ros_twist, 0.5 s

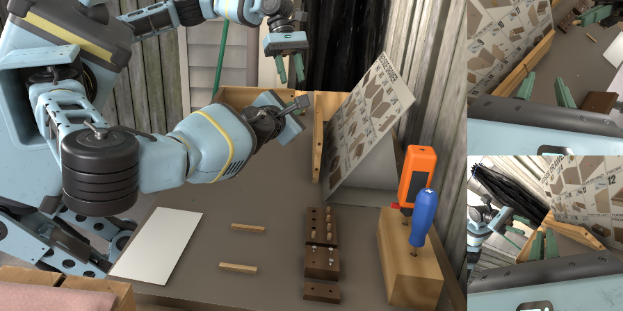R 573 -239 229, 69 71 -10, 52 -60 -61, 6. L 623 -61 245, 6 -60 -80, -99 -11 1, 40. Base. Camera 263 -1046 551, 18 87 -46, 98 -20 0

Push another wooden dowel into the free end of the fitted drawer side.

right_twist: {linear: {x: -0.111, y: 0.070, z: -0.173}, angular: {x: -0.64, y: -0.65, z: 0.64}}
right_gripper: {position: 0.000}
left_twist: {linear: {x: 0.000, y: 0.000, z: 0.000}, angular: {x: 0.00, y: 0.00, z: 0.00}}
left_gripper: {position: 0.040}
cmd_vel: {linear: {x: 0.000, y: 0.000}, angular: {z: 0.000}}
